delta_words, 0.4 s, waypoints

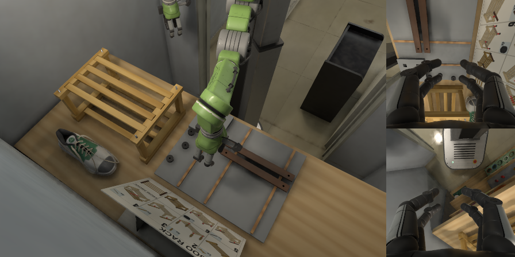R -129 879 1019, 0 100 0, 33 0 -94, 42, tips 18 -29 147, 18 29 147, -18 29 147, -18 -28 147. L 21 793 357, 0 100 -1, -55 -1 -84, 35, tips 18 25 146, 18 -25 146, -18 -26 146, -18 26 146. Base. Camera 1024, -4 87 49, 100 4 0

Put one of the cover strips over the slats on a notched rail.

R right 0 close 1i500501500m500500500r500500500 L right 121 down 15 near 12 tipaway 1 open 1t500500500i500500500m500500500r500500500 B500500500
